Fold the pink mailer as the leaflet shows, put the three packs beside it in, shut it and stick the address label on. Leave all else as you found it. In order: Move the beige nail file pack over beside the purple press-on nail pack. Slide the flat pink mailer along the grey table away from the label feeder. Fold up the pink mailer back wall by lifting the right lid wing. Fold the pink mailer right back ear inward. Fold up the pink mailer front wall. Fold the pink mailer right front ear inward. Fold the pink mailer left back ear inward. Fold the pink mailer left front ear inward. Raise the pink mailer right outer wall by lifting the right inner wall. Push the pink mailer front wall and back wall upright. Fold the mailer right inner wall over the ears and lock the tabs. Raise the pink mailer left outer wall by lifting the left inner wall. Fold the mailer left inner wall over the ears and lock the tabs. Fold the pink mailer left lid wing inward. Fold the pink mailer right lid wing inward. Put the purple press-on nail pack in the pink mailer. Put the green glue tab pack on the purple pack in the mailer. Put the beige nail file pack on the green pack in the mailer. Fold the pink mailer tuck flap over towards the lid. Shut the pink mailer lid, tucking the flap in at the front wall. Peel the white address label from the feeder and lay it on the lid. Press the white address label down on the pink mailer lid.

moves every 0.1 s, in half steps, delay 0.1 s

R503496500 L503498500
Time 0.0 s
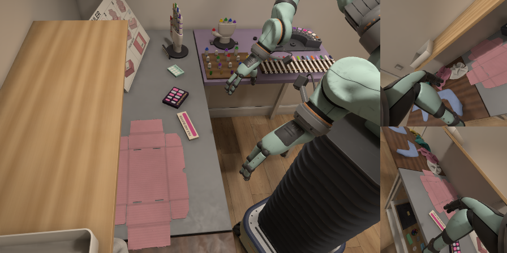C551 R550651424500600500413500451081t513490603i518589604m503590605e599574495 L542611325500600500587500549081t513510603i518411604m503411605e608549279

R503502500e509520502 L503504500
R503516500e519550506 L504516498e501498508
R501532498e512554502 L504532498e500502513
R501544498e481516492 L501544498e495516512
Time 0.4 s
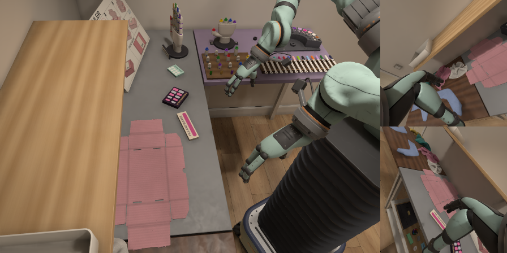C551 R550653424500600500413500451081t513490603i518589604m503590605e601579496 L542614325500600500587500549081t513510603i518411604m503411605e608549280

R501546498e462488483 L501546498e494522510
R501542496500500497500e472502487 L500538497e495524506
R502542494500498497500e486528491 L503536497e496526505
R503544497501498498500e491538495 L506536500e495524506
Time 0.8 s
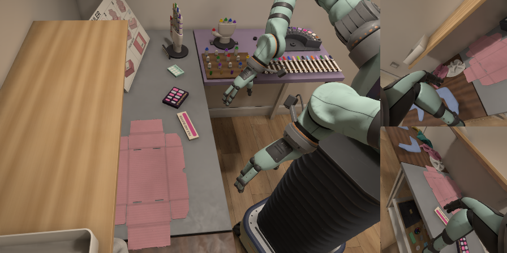C551 R549665424502600500413501451081t513490603i518589604m503590605e595581493 L541625325500600500587500549081t513510603i518411604m503411605e607554282

R504540498501500498500e493536496 L506530502e496520507
R503524500501500498500e503528497 L504514501e499512507
Le502502507
hold
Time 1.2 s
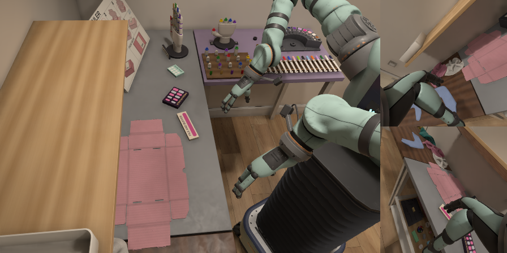C551 R549673424503600501413503450081t513490603i518589604m503590605e594589492 L542631325500600500587500549081t513510603i518411604m503411605e607558283

L504494501
hold
L503500500
B501499497
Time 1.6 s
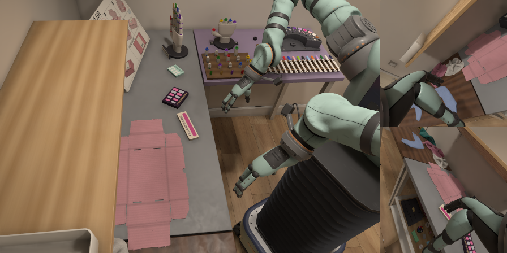C551 R549673424503600501413503450081t513490603i518589604m503590605e595589492 L542631325500600500587500549081t513510603i518411604m503411605e607557283

B506494487
B514487472
R497502503 B521479456
B525473444
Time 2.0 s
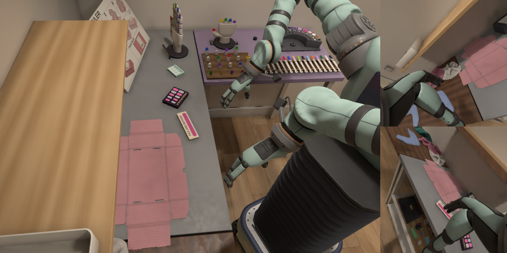C551 R549672430502600501410503456081t513490603i518589604m503590605e596589495 L535630332500600500590500543081t513510603i518411604m503411605e599558286

B529470437
B530468434
B529469435
B526473442
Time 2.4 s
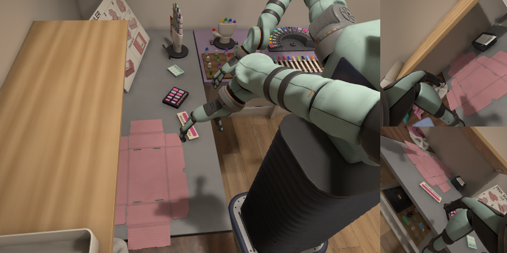C551 R543674453503600500404503472081t513490603i518589604m503590605e604590509 L513631358501600500596499527081t513510603i518411604m503411605e567558303

B521478454
B515485468
B507493484
hold
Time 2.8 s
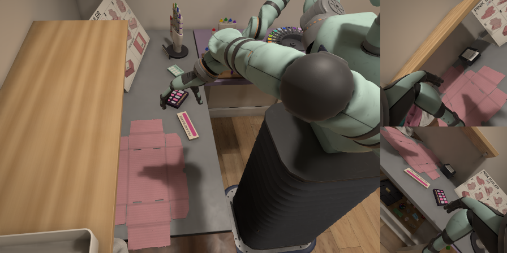C551 R543674473503600499401503487081t513490603i518589604m503590605e612590519 L499631385500600500599500513081t513510603i518411604m503411605e546557320

hold
hold
hold
hold
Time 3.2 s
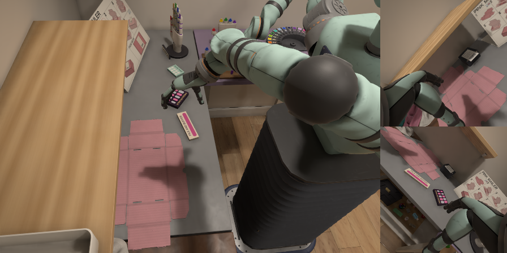C551 R545673472503600500401503487081t513490603i518589604m503590605e612590519 L500631383500600500599500512081t513510603i518411604m503411605e545557320

hold
hold
hold
hold
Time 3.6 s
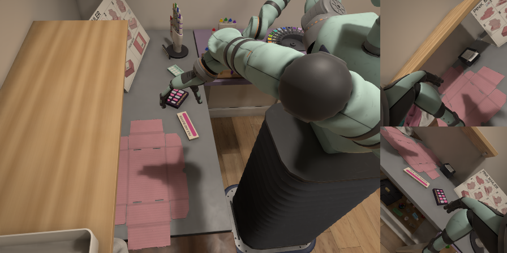C551 R544673473503600500401503487081t513490603i518589604m503590605e612590519 L499631384500600500599500512081t513510603i518411604m503411605e545558321

hold
L503500503503500497500
L514510512512496492500
L529524525525492482500e489522491
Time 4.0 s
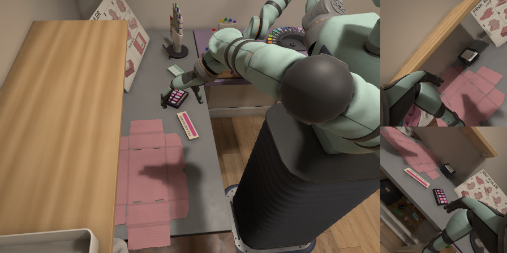C551 R544673473503600500401503487081t513490603i518589604m503590605e612590519 L500632385502600502599498513081t513510603i518411604m503411605e544558321

L546536539540486468500e485534487
L563538556556476453500e478552479
L576530572570466439500e477564468
L582510582582454425500e477580462
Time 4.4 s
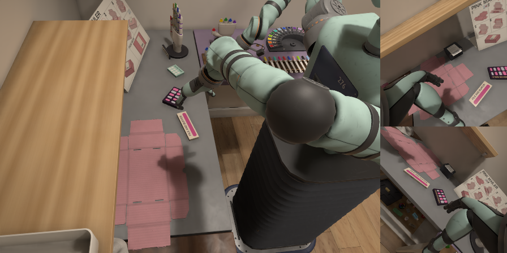C551 R544673473503600500401503487081t513490603i518589604m503590605e612590519 L512639397527589538591464521081t513510603i518411604m503410605e541565317

L580482586587442409500e481594455
L561450580590430393500e487608450
L531422563593420374500e497620445
L489406532593414362500e509626442
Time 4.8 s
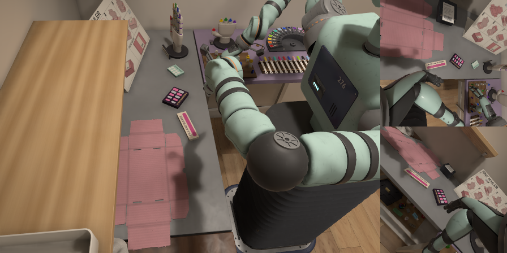C551 R544673473503600500401503487081t513490603i518589604m503590605e612590519 L527631417534516593530405506081t513510603i518411604m503410605e537585309

L443408493592412347500e522632443
L401428450591414336500
L376466408589418332500
L372516373589422332500
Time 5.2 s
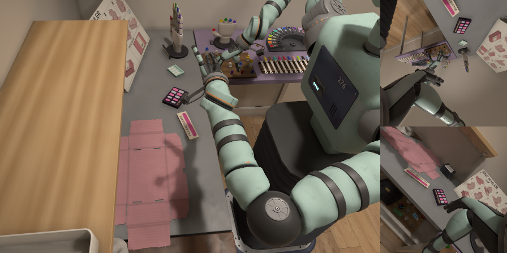C551 R544673473503600500401503487081t513490603i518589604m503590605e612590519 L509612412446462575445447435081t513510603i518411604m503410605e541611296

L384564349590424338500
L413604340589428348500
L447630343586430358500e588594467
L482642354579432373500e585572470
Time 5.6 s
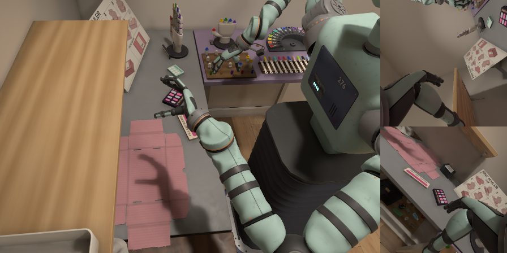C551 R544673473503600500401503487081t513490603i518589604m503590605e612590519 L484632379408532524496553415081t513510603i518411604m503410605e557636286

L512640371567438389500e583562476
L532628391557444404500e578552482
L544608411549450421500e567538486
L547584432537458437500e554528488
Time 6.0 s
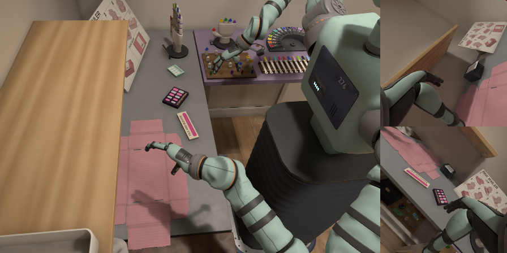C551 R544673472503600500401503487081t513490603i518589604m503590605e612589519 L487660355444580519568558456081t513510603i518411604m503410605e575649280

L540560453526468454500e539520494
L527536471515480470500e525512498
L514516486506490487500
hold
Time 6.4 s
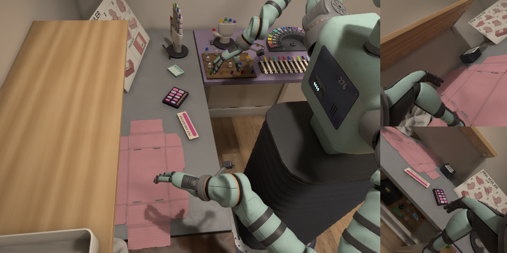C551 R544673472503600500401503487081t513490603i518589604m503590605e612590519 L496675343471592528593534487081t513510603i518411604m503410605e584653278

hold
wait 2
L503496497
L505494497
hold
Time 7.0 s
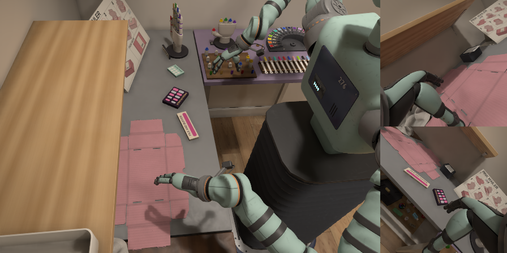C551 R544673473503600500401503487081t513490603i518589604m503590605e612590519 L497675343471592527593533487081t513510603i518411604m503410605e585654278

hold
hold
R480506468500496500500t500503501i500498501m500499500
R462516439499492502500t500501501i500499501m500498500e384502501
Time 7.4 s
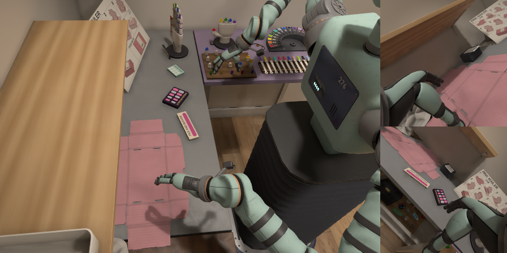C551 R544674471503600499401503487081t513490603i518589604m503590605e612590519 L497675343471592527593533487081t513510603i518411604m503410605e585654278

R459512450502492501500t500505501i500497501e426538503
R467506467503496503500t500520503i500487503m500492501e526634506 Le499502502
R480506462499494502500t500502500i500498500m500497500e541658498
R488506458497492500500e501602490 L507492501500500500500
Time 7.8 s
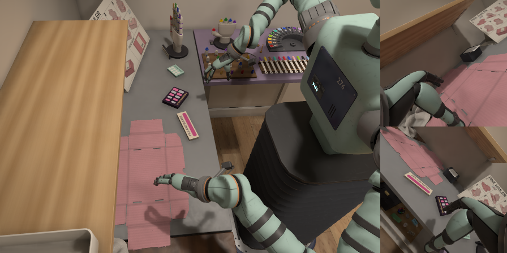C551 R535677461502600501402502482069t513501606i518579607m503585606e601603520 L496675343471592527593533487081t513510603i518411604m503410605e585654278

R473510454499492502500t500494499i500505498m500499500 L503496500
R457516440499492502500t500504501m500498500
R450518429499490502500t500502500i500505499
R448516425500488503500i500503499m500497500
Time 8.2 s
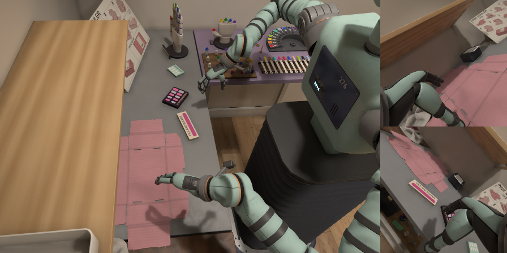C551 R528681450502600500403502475070t513498605i518579607m503583606e594624517 L497675343471592527594533487081t513510603i518411604m503410605e585654278

R451516425500488503500t500501499i500503498m500496499
R453516426499490502500i500501499m500496500
R454516430499490502500t500504500i500497499m500495500
R456516434500490503500t500506500i500501499m500498500
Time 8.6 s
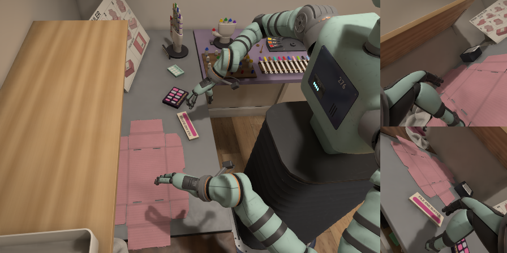C551 R516685433501600500406501467067t513500605i517580607m504579605e579642506 L497675343471592527594533487081t513510603i518411604m503410605e585654278

R467512449500492503500t501519500i500493501m500493500
R482504472499496502500t500501500i500504499m500499500
R493498489i500501499
R500498497
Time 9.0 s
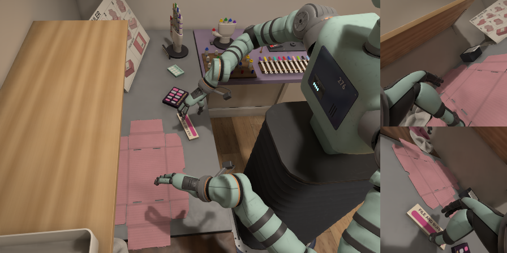C551 R510688424500600500407501462054t513509605i517578607m504575605e570649496 L497675343471592527594533487081t513510603i518411604m503410605e585654278

Ri500500499
Ri500498500
Rt500501500m500499500
Rt501515500i500492501m500494500
R503496500t500499500i500500499m500499500
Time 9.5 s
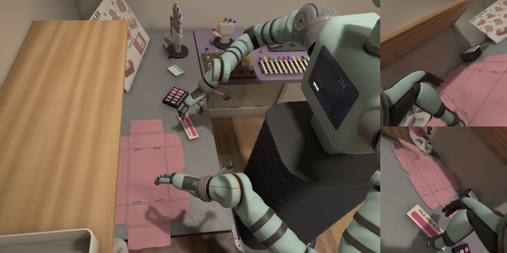C551 R509688424500600500407500462061t513504605i517578606m504576605e570649496 L497675343471592527594533487081t513510603i518411604m503410605e585654278

R504494501i500499499m500501500
hold
hold
hold
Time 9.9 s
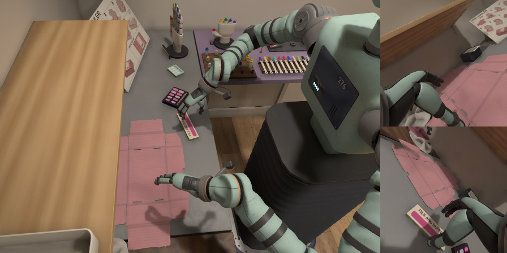C551 R510688424500600500407500462057t513505605i517575605m504574605e570649496 L497675343471592527594533487081t513510603i518411604m503410605e585654278

R501496498e511516491
Re529544472
Re542562457
Re545564447
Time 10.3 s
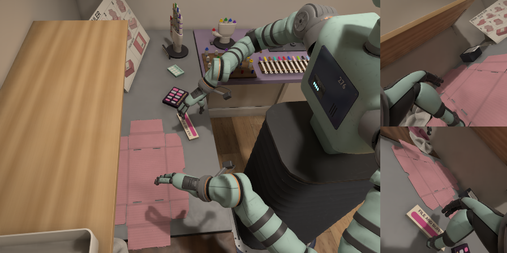C551 R510688424500600500407500462060t512503605i517575605m504575605e573653493 L497675343471592527594533487081t513510603i518411604m503410605e585653278

Re544560438
Re539550439
hold
R502498501e505508488
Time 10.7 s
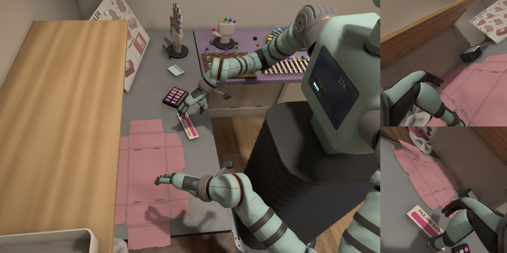C551 R510688424500600500407500462060t513503605i517575605m504575605e582666481 L497675343471592527594533487081t513510603i518411604m503410605e585653278

hold
hold
hold
R493516499
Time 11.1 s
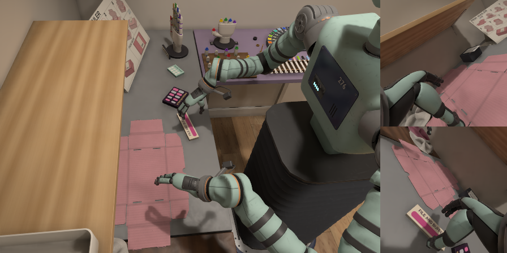C551 R510688424500600500407500462060t513503605i517575605m504575605e583667480 L497675343471592527594533487081t513510603i518411604m503410605e585654278

R484536497
R487534497
R493526499
R497526500
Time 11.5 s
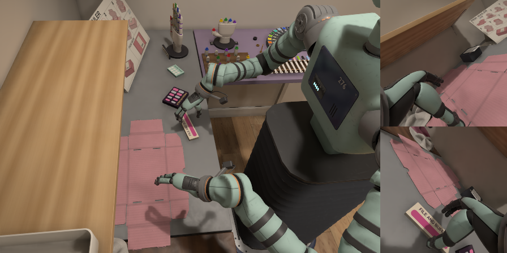C551 R507694423500600500407500462060t513503605i517575605m504575605e583667479 L497675343471592527594533487081t513510603i518411604m503410605e585654278

R501528498
R503528500
R503522500
R502510501
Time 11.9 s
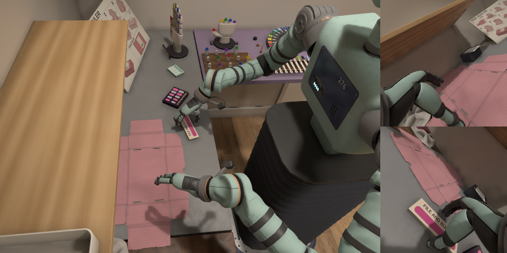C551 R506701423500600500407500462060t513503605i517575605m504575605e585668478 L497675343471592527594533487081t513510603i518411604m503410605e585654278

hold
R502498501
Rt500502500i500498500m500498500
Ri500497500m500499500
Rt500507500i500494500m500497500
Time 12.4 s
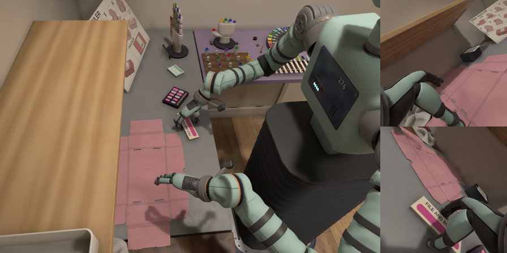C551 R506702423500600500407500462058t513504605i517574605m504575605e585668478 L497675343471592527594533487081t513510603i518411604m503410605e585654278

Rt500501500i500499500m500499500
Rt500501500i500499500m500497500
Rt500501500i500498500m500499500
Rt500506500i500494500m500497500
Rt500504500i500497500m500496500
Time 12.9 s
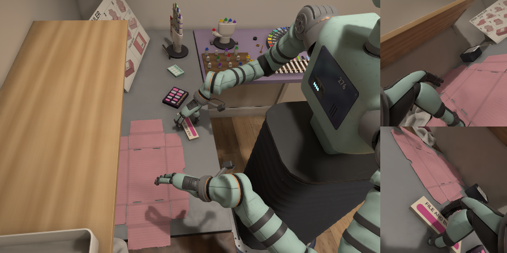C551 R506702423500600500407500462052t513507605i517571605m504572605e585668478 L497675343471592527594533487081t513510603i518411604m503410605e585654278

Rt500502500i500498500m500498500
Rt500506500i500496500m500496500
Rt500503500i500498500m500496500
Rt500500499i500499500m500499500
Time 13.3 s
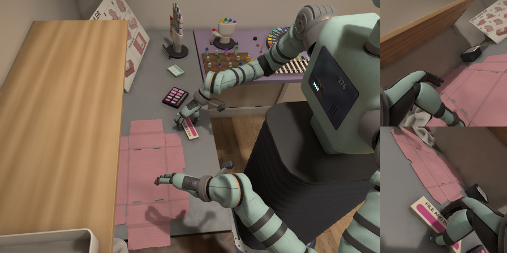C551 R506702423500600500407500462042t513512605i517566605m504568605e585668478 L497675343471592527594533487081t513510603i518411604m503410605e585654278

Rt500504499i500496500m500498499
Rt501509498i500493499m500497499
Rt501511499i500492499m500496499
hold
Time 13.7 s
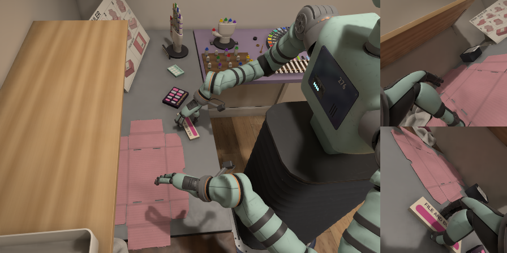C551 R506702423500600500407500462037t513515604i517564605m504565605e585668478 L497675343471592527594533487081t513510603i518411604m503410605e585654278

Rt500510499i500492499m500496500
hold
hold
hold
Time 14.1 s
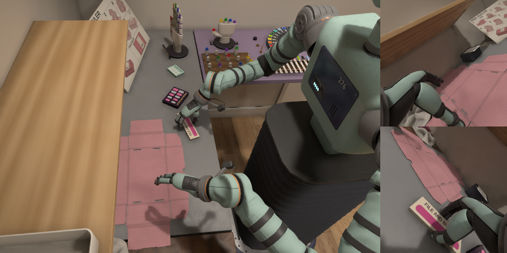C551 R506702423500600500407500462035t513515604i518563605m504564605e585668478 L497675343471592527594533487081t513510603i518411604m503410605e585654278

R500480500
R495462503
R476450516500502500500
R454448532500504500500
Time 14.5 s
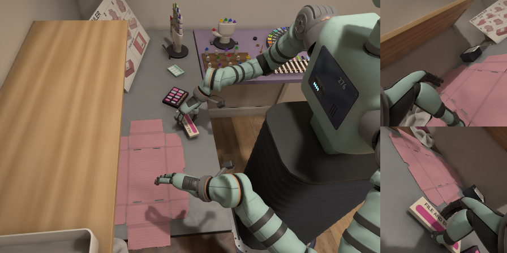C551 R505697424500600500407500463035t512515604i518563605m504564605e584668478 L497675343471592527594533487081t513510603i518411604m503410605e585654278

R438460545500504500500
R429478553500506500500
R424490556500508500500
R421494556499506502500
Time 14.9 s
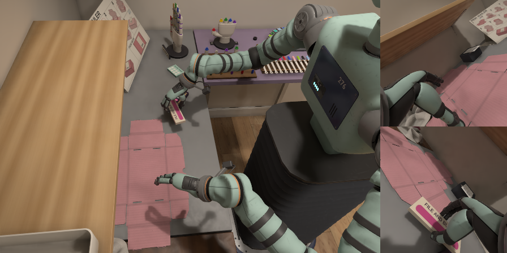C551 R491691434501600500406501466035t512515604i518563605m504564605e574663481 L497675343471592527594533487081t513510603i518411604m503410605e585654278

R422496555500506503500
R426498553502506501500t502511498
R437500546502506501500
R446504539t501508499i500494499m500498499
